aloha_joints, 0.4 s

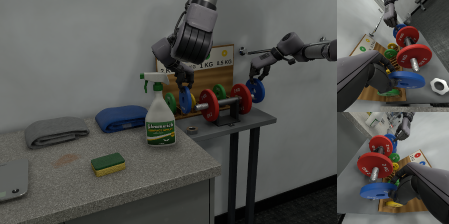R joints -9 2 87 -130 62 75, 388 -72 144, 33 9 -94, 14 98 14, 1, tips 13 36 123, 22 59 124, 5 45 62, -12 42 56, -28 40 51. L joints -23 24 114 54 -57 -64, 337 278 159, 20 0 -98, -49 87 -10, 2, tips 12 -35 123, 21 -58 124, 5 -45 62, -12 -43 56, -28 -41 51. Torso joints 775. Base. Camera -819 595 529, 91 -19 -36, -22 -97 -5
[-0.398, 0.417, 1.985, 0.935, -0.992, -1.119, 0.02, 0.012, -0.035, 0.123, 0.021, -0.058, 0.124, 0.005, -0.045, 0.062, -0.012, -0.043, 0.056, -0.028, -0.041, 0.051, -0.149, 0.031, 1.514, -2.264, 1.077, 1.313, 0.01, 0.013, 0.036, 0.123, 0.022, 0.059, 0.124, 0.005, 0.045, 0.062, -0.012, 0.042, 0.056, -0.028, 0.040, 0.051, 0.775, 0.000, 0.000, 0.000]

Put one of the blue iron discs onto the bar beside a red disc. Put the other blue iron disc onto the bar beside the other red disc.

[-0.445, 0.360, 1.957, 0.909, -0.981, -1.171, 0.00, 0.024, -0.074, 0.100, 0.018, -0.019, 0.098, 0.005, -0.044, 0.063, -0.012, -0.043, 0.056, -0.028, -0.041, 0.051, -0.210, 0.021, 1.531, -2.255, 1.058, 1.287, 0.00, 0.024, 0.075, 0.100, 0.019, 0.022, 0.100, 0.005, 0.045, 0.062, -0.012, 0.042, 0.056, -0.028, 0.040, 0.051, 0.776, 0.000, 0.000, 0.000]
